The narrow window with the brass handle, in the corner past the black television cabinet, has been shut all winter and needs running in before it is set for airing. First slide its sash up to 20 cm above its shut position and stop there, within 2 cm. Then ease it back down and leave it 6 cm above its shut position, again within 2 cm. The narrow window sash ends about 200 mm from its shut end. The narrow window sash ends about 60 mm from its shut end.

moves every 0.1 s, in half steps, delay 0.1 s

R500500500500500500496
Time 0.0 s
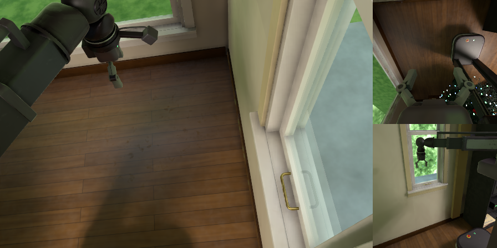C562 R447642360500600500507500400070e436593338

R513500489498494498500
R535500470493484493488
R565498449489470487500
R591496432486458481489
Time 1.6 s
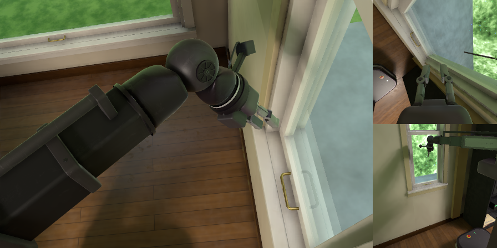C562 R525632318561579496578440482020e477593304

R568482480488464483500
R549486489491474487500
R531490492493482491500
R518494496497490494500
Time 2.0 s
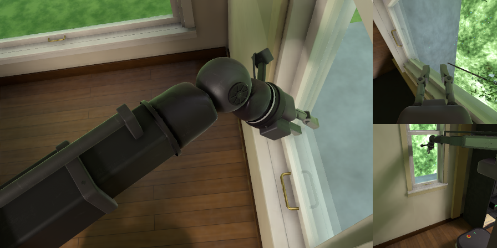C562 R536629315568573504573432503020e484593298

R508496497500496498500
R504498500500498498500
hold
hold
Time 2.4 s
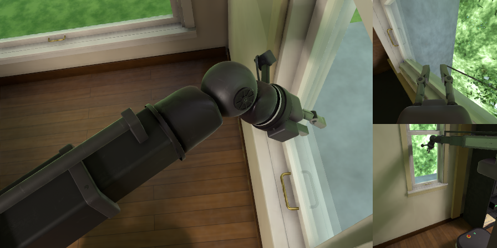C562 R537628314569573505572431505020e484593297

hold
R500502500
R500506500
R500514500e500512502
R500520500e500520502
R500526500e500526502
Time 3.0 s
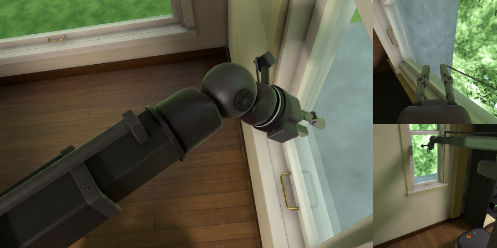C562 R537630314569572505572431505020e484596297

R500532500e500532502
R500540500e500538502
R500546500e502542502
R500550500e502544502
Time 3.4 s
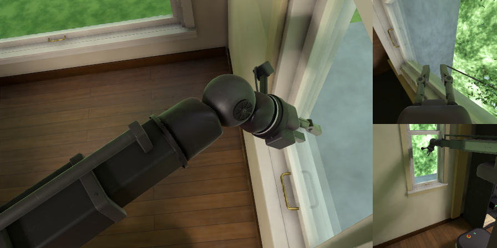C562 R537637314569572505572431505020e484601297

R500554500e504544502
R500556500e504544502
R500554500e504544502
R500552500e502544502
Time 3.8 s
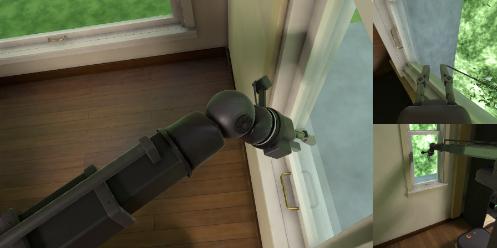C562 R537649314567574505574432505020e485614297

R500550500e500544502
R500552500e502544502
R500552500e502544502
R500552500e502544502
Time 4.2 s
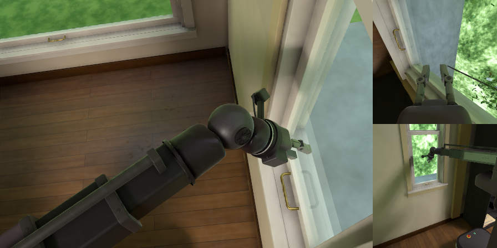C562 R537659314567574505574432505020e485624297

R500552500e502544502
R500552500e502544502
R500552500e502544502
R500554500e502544502
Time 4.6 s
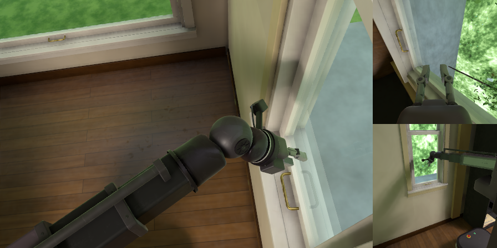C562 R537667314567574505574432505020e485631297

R500550500e500544502
R500550500e500544502
R500552500e502544502
R500554500e502544502
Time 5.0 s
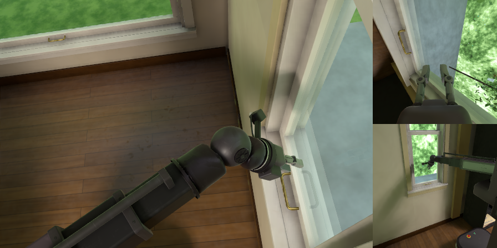C562 R537679314567574505573432505020e485644297

R500554500e502544502
R500554500e502544502
R500550500e500544502
R502552500e502544502
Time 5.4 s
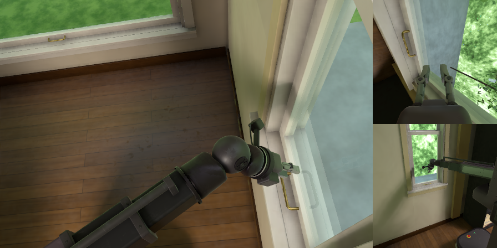C562 R537687314567574505574433505020e485651297

R500554500500500496500e502544502
R500552500e502544502
R500550500e500544500
R500552500e500544500
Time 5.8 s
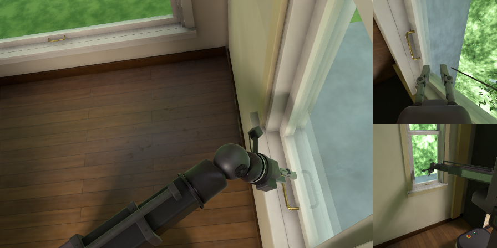C562 R537699314567574505574433505020e485664297

R500552500e502544500
R500552500e500544500
R500550500e500544500
R500550500e500544500
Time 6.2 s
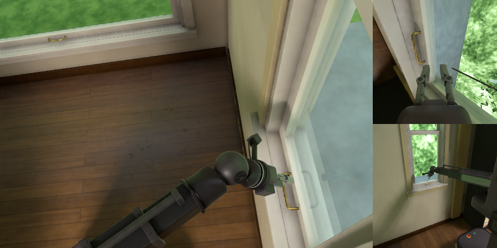C562 R537707314567574505574433505020e485671297

R500552500e502544500
R500550500e502544500
R500550500e500544500
R500546500e498544500
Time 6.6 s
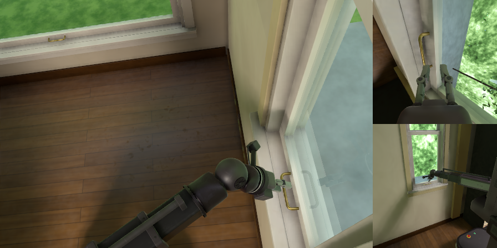C562 R537719314567574505574432505020e485684297

R500540500e496544500
R500532500e498536500
R500522500e500524500
R500514500e500514500
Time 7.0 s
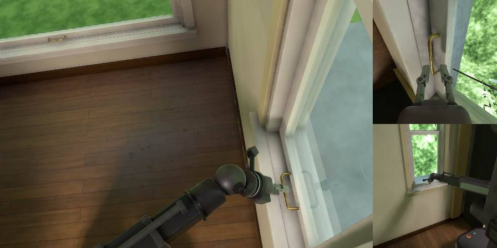C562 R537727314569573505572431505020e484692297

R500508500e500508500
hold
hold
hold
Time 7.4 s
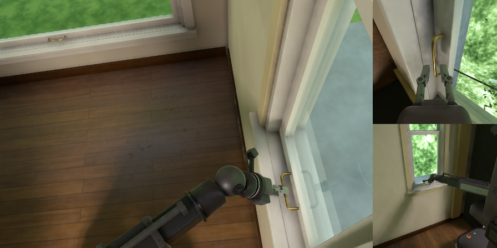C562 R537728314569573505572431505020e484693297

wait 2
R504504504500500504500
R509508507499500508500
R515514508499500512500
R517520506500500516500
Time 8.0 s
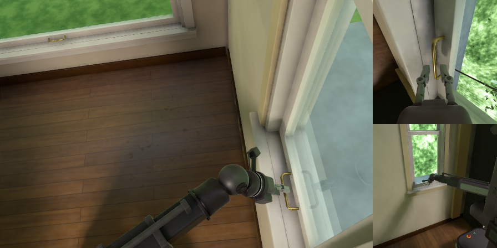C562 R539729315566575505575434505020e486693298

R517520504498500518500
R514518502498500518500
R508512499500500514500
R504506498
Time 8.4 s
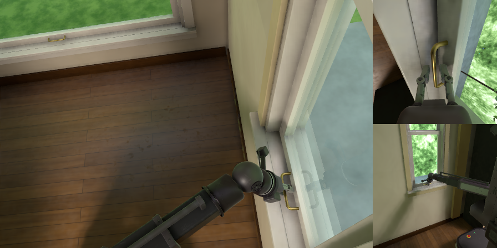C562 R542733316555583504583445506020e494693300

R502502500500500502500
hold
hold
R500500500500500500479
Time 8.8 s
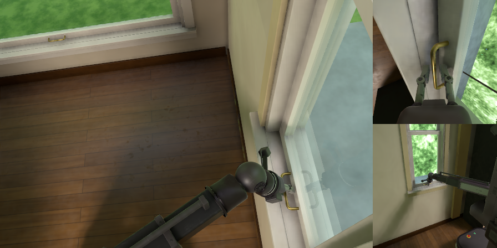C562 R542734316554584504584446506020e496693300

hold
hold
hold
hold
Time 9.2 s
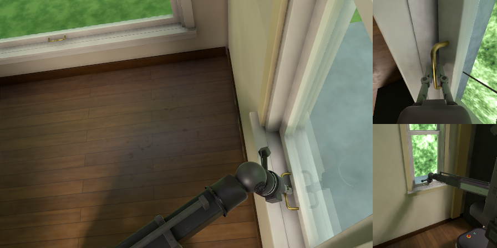C562 R542734316554584504584446506007e496693300

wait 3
R500498500
R500490500e500490500
R500476500e500478500
R500462500e502464500
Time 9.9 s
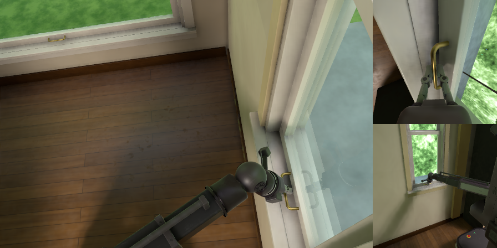C562 R542733316553585504584447506007e496691300

R500452500e500460500
R498436500e490456497
R498430500e488456497
R498432500e492456499
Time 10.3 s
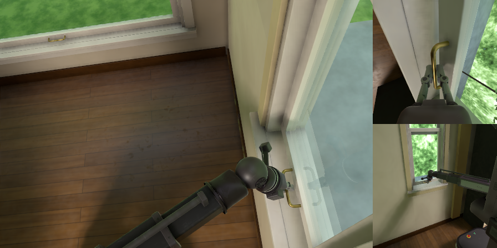C562 R542725316554584504584445506007e495684300

R498438500e496456498
R498436500e496456498
R498438500e496456498
R498438500e498456500
